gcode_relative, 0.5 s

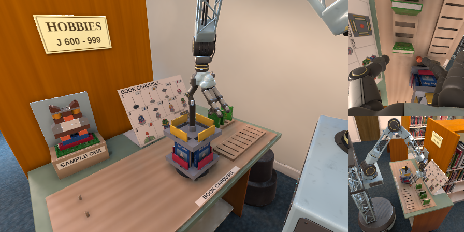R 604 -193 169, -1 3 -100, -100 8 2, 87, tips 0 -56 175, 30 125 157, 0 54 178, -30 122 159. Camera 182 450 499, 62 -66 -43, -74 -67 -5

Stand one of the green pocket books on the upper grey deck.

G91 G1 X3.2 Y-4.8 Z-19.9 A-0.5 B0.2 C-1.1 S87.2
